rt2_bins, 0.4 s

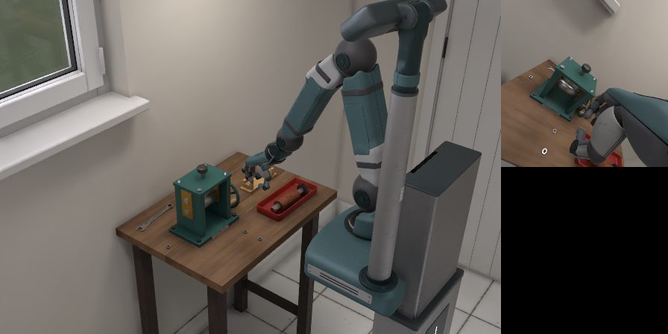R 470 -38 203, 0 0 -100, 99 -14 0, 13, tips 18 27 106, 17 67 107, 6 43 74. Base. Camera -555 1240 1266, 54 -66 -52, -77 -64 0

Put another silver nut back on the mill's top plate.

0 122 123 59 128 128 124 221 128 128 128 128 128 128 128 128 128 128 128 128
